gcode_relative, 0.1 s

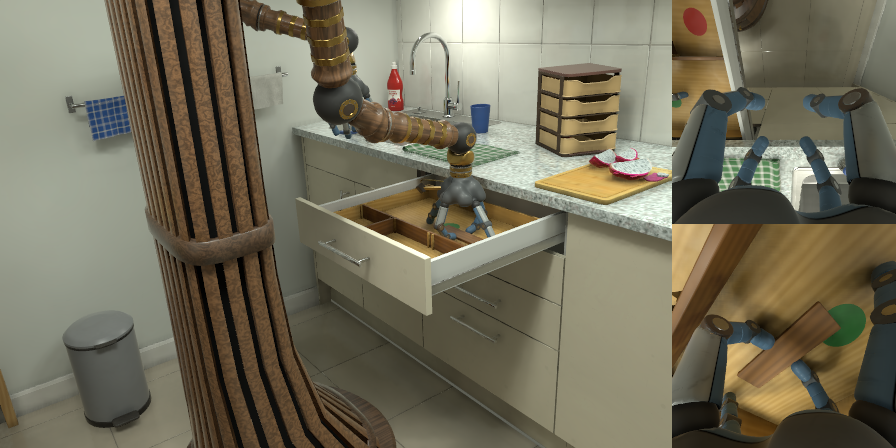R 570 -81 773, 0 0 -100, 100 -2 0, 40, tips 0 -31 162, 136 0 165, 0 29 162, -138 0 164. L 538 399 1018, -1 0 -100, -71 70 1, 80, tips 0 50 179, 50 0 179, 0 -50 179, -50 0 178. Base. Camera -485 -1205 1413, 47 81 -35, 85 -53 -8

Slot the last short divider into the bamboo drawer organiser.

T1 G91 G1 X0.0 Y0.0 Z0.0 A0.0 B0.0 C0.0 S25.3
T2 G91 G1 X0.0 Y0.0 Z0.0 A0.0 B0.0 C0.0 S80.0
